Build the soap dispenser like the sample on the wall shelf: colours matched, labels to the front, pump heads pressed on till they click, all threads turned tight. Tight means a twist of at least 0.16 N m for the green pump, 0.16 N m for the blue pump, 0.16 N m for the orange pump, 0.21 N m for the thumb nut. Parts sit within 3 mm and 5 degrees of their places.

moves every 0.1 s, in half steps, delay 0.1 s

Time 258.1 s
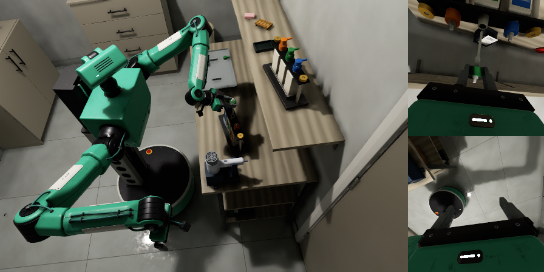C556 R447733307500600500489500401110e354688306 L516745462584551520477499597032e477692540

L498544504e510520490
L498552501e512522489
L497548502e512526489
L497542502e511526492
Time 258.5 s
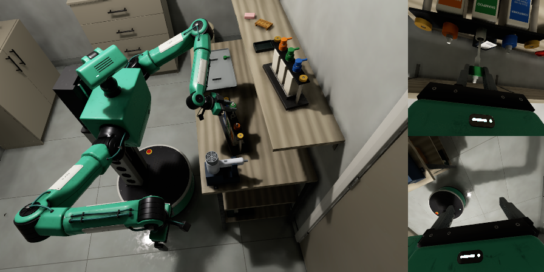C556 R447733307500600500489500401110e354688306 L516755462584551520477499597032e479695539

L497534502e510520493
L498524501e508514497
L498512501498500501500e503506498
Le502504499
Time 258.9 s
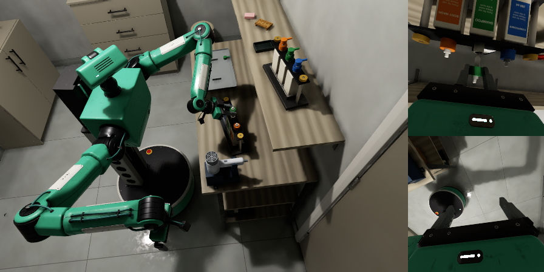C556 R447733307500600500489500401110e354688306 L516761462584551520477500597032e481700537

L497500502
hold
hold
L500498503
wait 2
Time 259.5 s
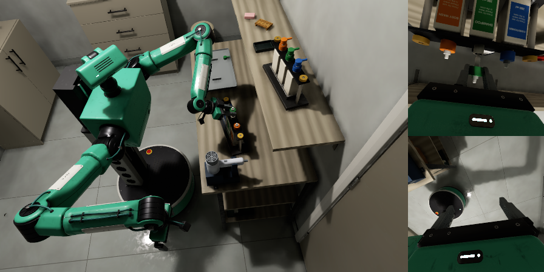C556 R447733307500600500489500401110e354688306 L515762463583551520477500597032e481700537

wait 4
L498514501
L498530501502500499500
L498530501
L497522502
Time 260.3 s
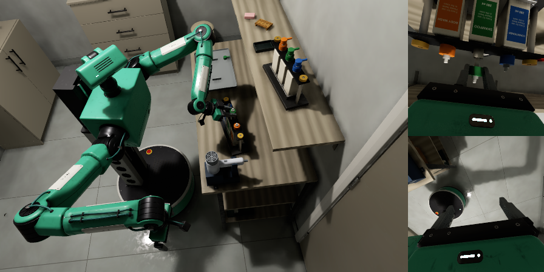C556 R447733307500600500489500401110e354688306 L516765462584551520477499597032e482702536

L497520502
L497516502
L498508501
L498502501
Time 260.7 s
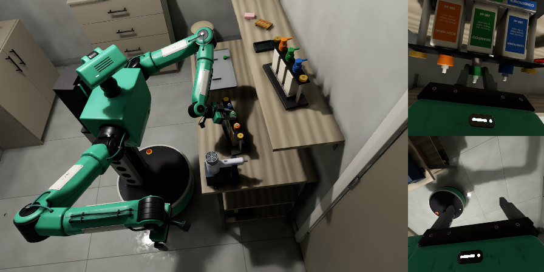C556 R447733307500600500489500401110e354688306 L515770462584551520477499597032e483705535

hold
hold
L497502502
L497504502499500498516
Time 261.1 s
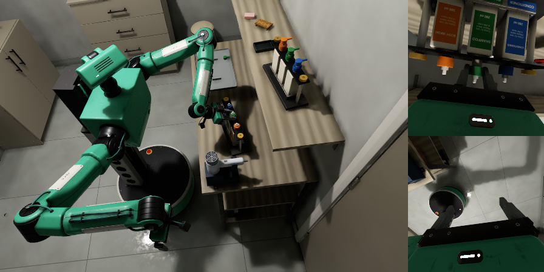C556 R447733307500600500489500401110e354688306 L515771462584551520477499597032e483706535

L498504501
hold
hold
L498498504500500503500
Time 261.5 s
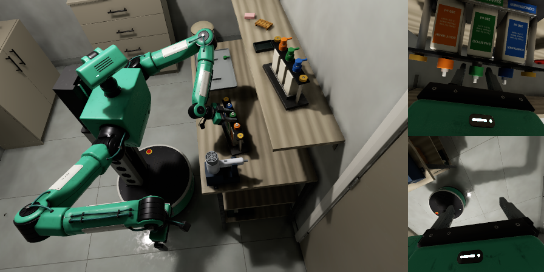C556 R447733307500600500489500401110e354688306 L515772462584550520477500597048e483706535

L497498502497500509500
L498496501495500518500e495494518
L497498502493500529500
L496498501489500540500
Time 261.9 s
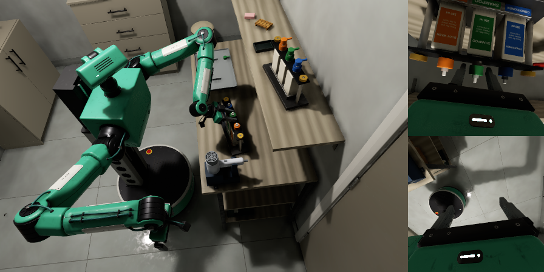C556 R447733307500600500489500401110e354688306 L515771462578559519477499597048e483706537

L496498501488500545500
L496498501489500544500
L496498501489500544500e496508525
L496498501489500544500
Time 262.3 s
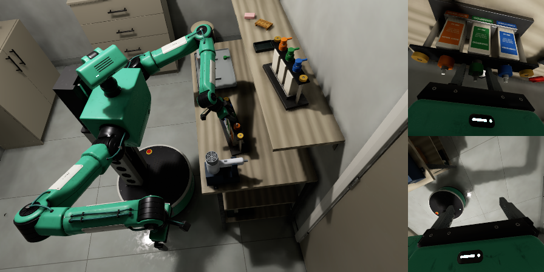C556 R447733307500600500489500401110e354688306 L515772462555583513477499597048e481707545

L496498501489500544500
L496500501489500544500
L496500501488498542500
L496500501487494541500
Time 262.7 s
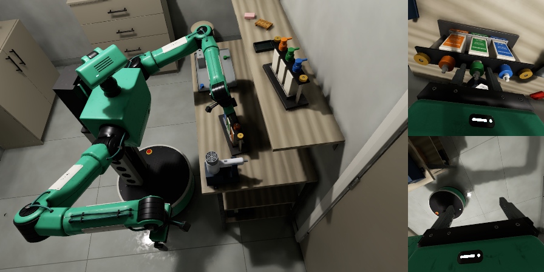C556 R447733307500600500489500401110e354688306 L514772462524597506478499597048e481711549

L496500501488476532500
L497498502492454523500
L496498501496430512500
L497498502500412503500e499490496
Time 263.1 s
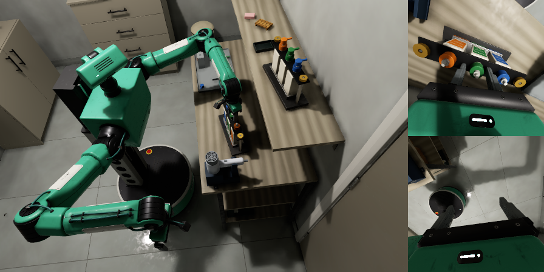C556 R447733307500600500489500401110e354688306 L514772462501600500454500589048e482715549

L497498502500402500500
L498498504500400500500
L500500503500410500500
L500498503502424499500
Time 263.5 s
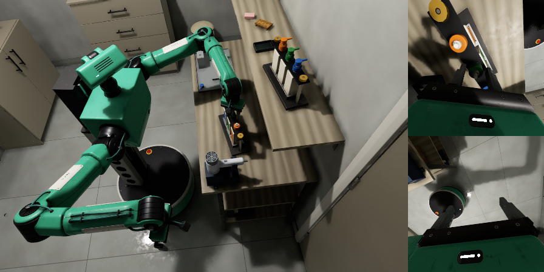C556 R447733307500600500489500401110e354688306 L513772462500600500406500535048e481713549

L498498501502448499500
L498498501500468500500
L497498502500484500500
L498498504
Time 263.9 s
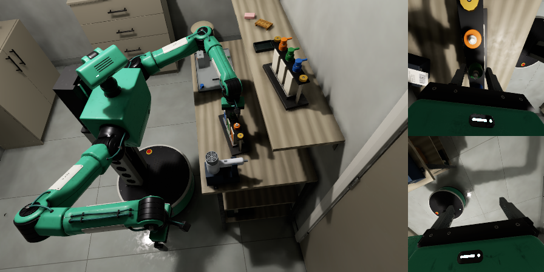C556 R447733307500600500489500401110e354688306 L513772462500600501400500500048e481712548

hold
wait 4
L500500503
L499502506498500501481
hold
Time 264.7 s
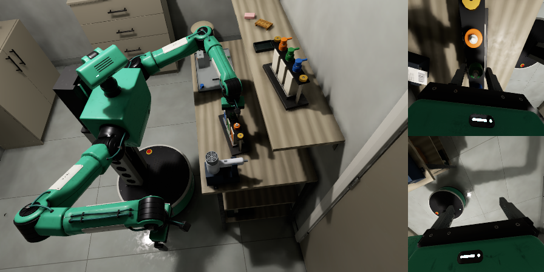C556 R447733307500600500489500401110e354688306 L514772462500600501400500500048e481712548

hold
hold
hold
L500500503
L500502503500508500500
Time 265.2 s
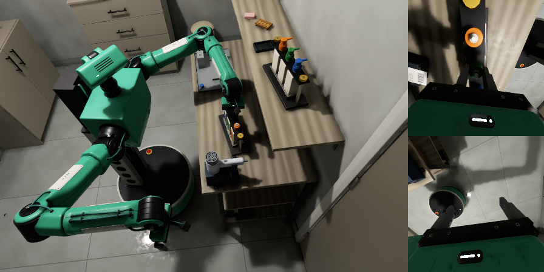C556 R447733307500600500489500401110e354688306 L514772462499600500400499499032e481712549

L498502501500546500500
L498502501500588500500e502508499
L498502501498606501500
L498502501498610501500
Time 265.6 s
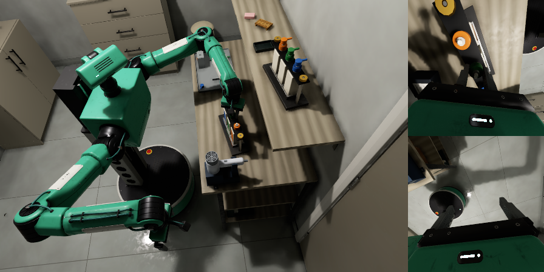C556 R447733307500600500489500401110e354688306 L514772462500600501410499543032e481713549

L498502501498608501500
L497502502498610501500e501510502
L497502502498608501500
L498502501498610501500
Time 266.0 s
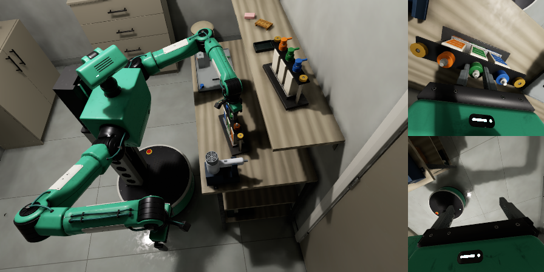C556 R447733307500600500489500401110e354688306 L514773463500600501469499595032e482715549

L498502501498610501500
L498502501498610501500
L498502501498610501500
L498502501498610501500e502506496
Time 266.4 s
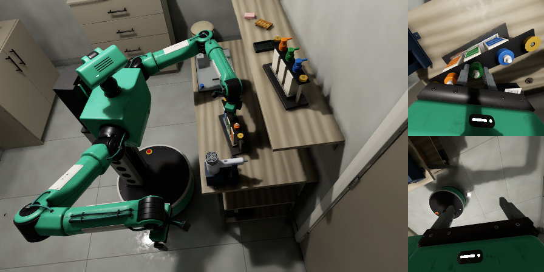C556 R447733307500600500489500401110e354688306 L514773463500600501549499587032e482718549

L498502501498608501500
L498502501498608501500
L497502500500610503500
L497500500500612503500
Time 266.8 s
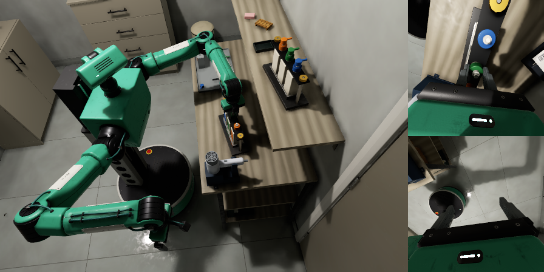C556 R447733307500600500489500401110e354688306 L514773463500600502597499524032e482719549

L498500501500610503500
L497502502497608502500e502508499
L497502502498608504500
L497500502500608503500
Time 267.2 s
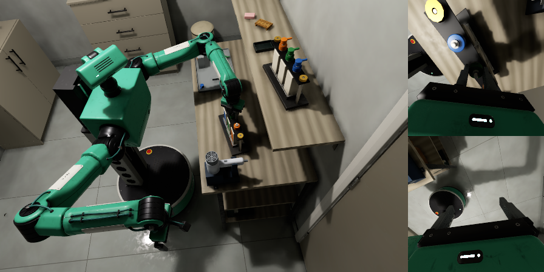C556 R447733307500600500489500401110e354688306 L514773463501600501583500444032e482721549

L498500501500608503500
L497500500500608503500
L498500501500608500500e500500497
L498500501498610501500
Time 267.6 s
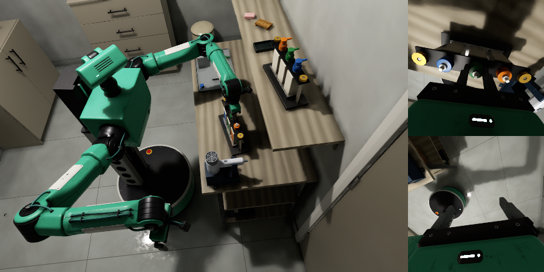C556 R447733307500600500489500401110e354688306 L514773463500600501515501401032e483723549

L498500501498608501500
L498500501498608501500
L498500501498608501500
L497500500498600501500
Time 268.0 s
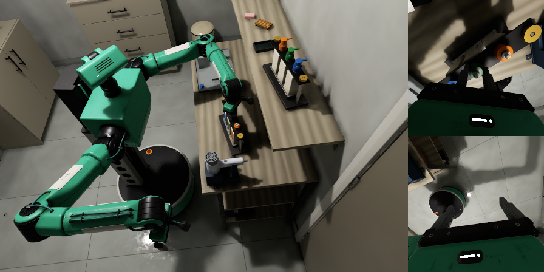C556 R447733307500600500489500401110e354688307 L514773463500600501438501421032e483724549

L496500501498564501500
L497500502498522501500
hold
hold
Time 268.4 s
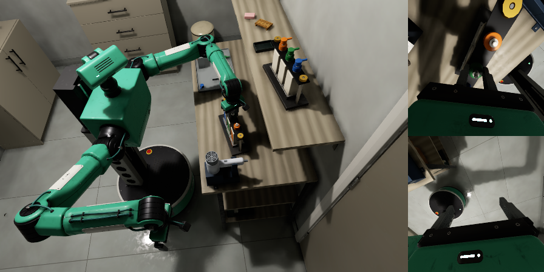C556 R447733307500600500489500401110e354688307 L514773463500600501413501451032e483725550

L498500501500500500511
hold
hold
hold
L497496502498492501500
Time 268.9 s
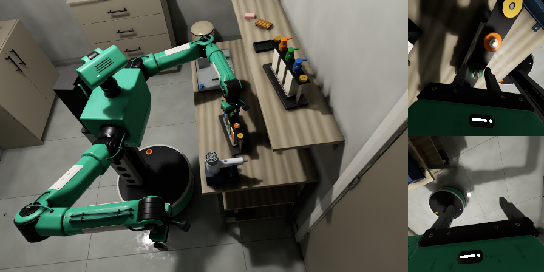C556 R447733307500600500489500401110e354688307 L514773462500600501413501451043e483725549

L497498502500454500500e500492497
L498498501502414499500
L498498501502398499500
L500498503500392500500
